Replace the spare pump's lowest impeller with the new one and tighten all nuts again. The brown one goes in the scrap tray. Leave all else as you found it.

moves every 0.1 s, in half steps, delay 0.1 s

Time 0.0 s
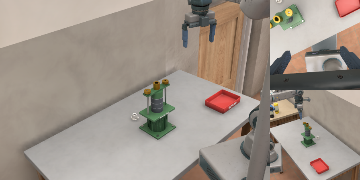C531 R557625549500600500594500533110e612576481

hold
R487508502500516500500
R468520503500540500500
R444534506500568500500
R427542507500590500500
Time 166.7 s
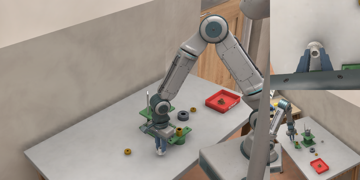C531 R514726508500600500431500572020e565595515

R500392529
R500392542
R498396554
R500402563
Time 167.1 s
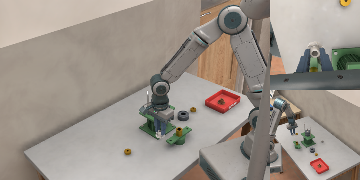C531 R514705513500600500432500573020e579587512

R499410573500502500500
R499418581
R498426589
R498432596
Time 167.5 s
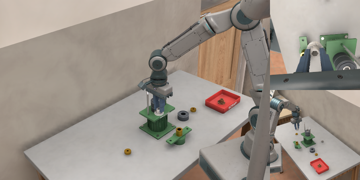C531 R514686527500600500432500574020e588583510

R498446598
R498464596500502500500
R498490577
R498512549
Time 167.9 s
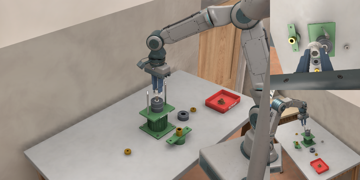C531 R514675547500600500433500574020e590585515

R498520527
hold
hold
R501500498
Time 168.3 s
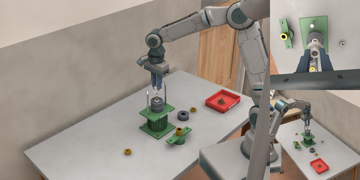C531 R514677554500600500433500574020e589587520

hold
R500502500
R502504501500498500500
R502518501500496500500
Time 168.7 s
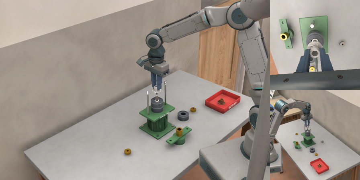C531 R514677554500600500433500574020e589587520

R500534500
R500544500
R500544500
R501538498
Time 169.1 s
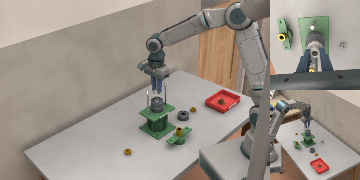C531 R514683554500600500432500573020e587588522

R500528500
R500518500
hold
hold
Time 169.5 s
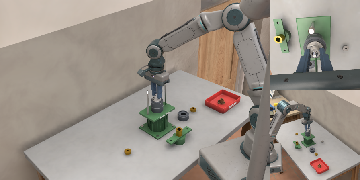C531 R514689554500600500431500573021e586590524

hold
R500502500500500500515
hold
hold
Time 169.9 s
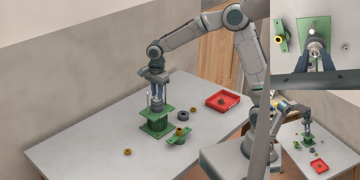C531 R514689554500600500431500573035e586590524

hold
R500494500
R500472500
R502444501500500500536
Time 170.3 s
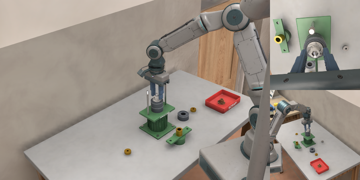C531 R514689554500600500431500573035e586590524

R511416505
R522402511
R541406523
R560426530
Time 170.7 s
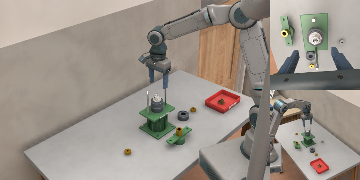C531 R517672555500600500432500573071e590586518

R577468542
R584510546
R579550544500502500500
R568574537
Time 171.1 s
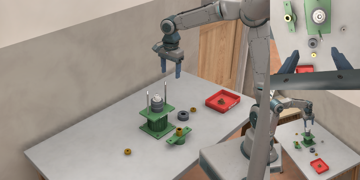C531 R533667564500600500432500573071e598582513

R553592531
R544600526
R534604519
R529606515
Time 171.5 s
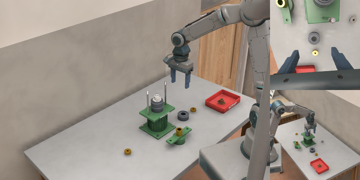C531 R543686570500600500432500573071e601584518

R520608510500502500500
R514608508
R509600505
R505588504
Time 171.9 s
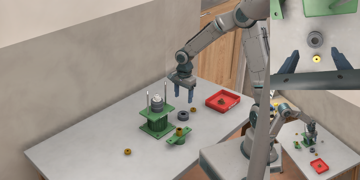C531 R547709572500600500433500574071e598590529

R504570501
R502550501
R500524500
R500508500
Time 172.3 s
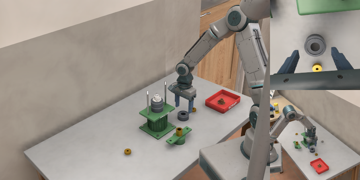C531 R548722572500600500433500574071e594596537

hold
hold
R500514500
R500528500
R500534500
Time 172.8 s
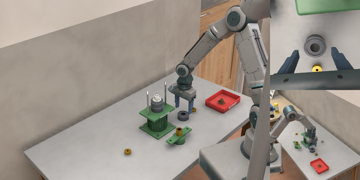C531 R548723572500600500433500574071e594597538

R500528500
R500522500
R500516500
R500510500
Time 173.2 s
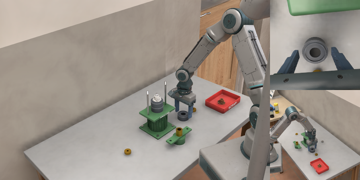C531 R548729572500600500433500574071e591600541

R500504500
hold
R500498500500500500460
R500498500500500500460
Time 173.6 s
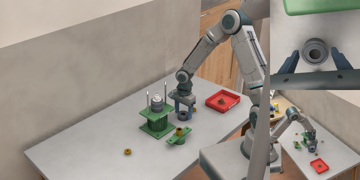C531 R548730572500600500433500574071e591601542

R500500500500500500460
R500500500500500500490
R500496500500500500490
R500472500500500500490
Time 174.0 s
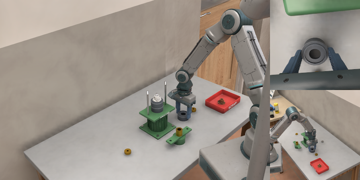C531 R548730572500600500433500574057e591601542

R500444500
R501414498
R495396496
R491388495
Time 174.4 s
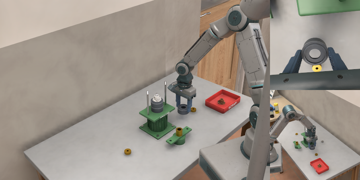C531 R548717572500600500433500574057e594596537

R488388492
R484388491
R479388487
R473390486
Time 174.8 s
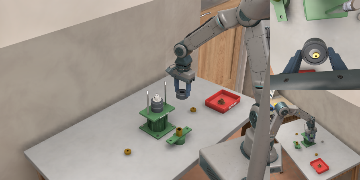C531 R545694570500600500433500574057e600587524

R469394484
R464396481
R459398477
R450404472
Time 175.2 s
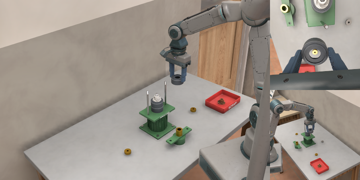C531 R538672567500600500433500574057e601582514

R441412468
R430436462
R421466457
R426520461
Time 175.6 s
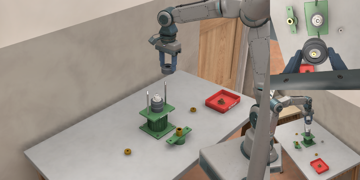C531 R525656560500600500433500574057e598582511

R443566468
R466590481
R482588490
R493570496e488516528
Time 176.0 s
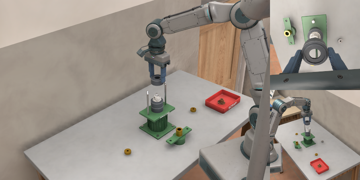C531 R515669554500600500433500574057e591585516

R498550499
R500526500
hold
hold
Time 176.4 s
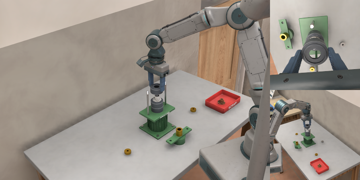C531 R514678554500600500433500574057e589587520

hold
R502504501
R502510501
R502526501
R500540500
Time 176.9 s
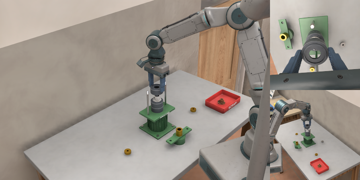C531 R514679554500600500433500574057e589588521

R498544499
R500540500
R500532500
R500524500
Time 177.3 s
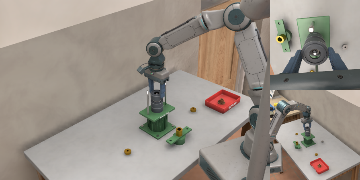C531 R514687554500600500433500574057e587589523

hold
hold
R500502500
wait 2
R500502500500500500515
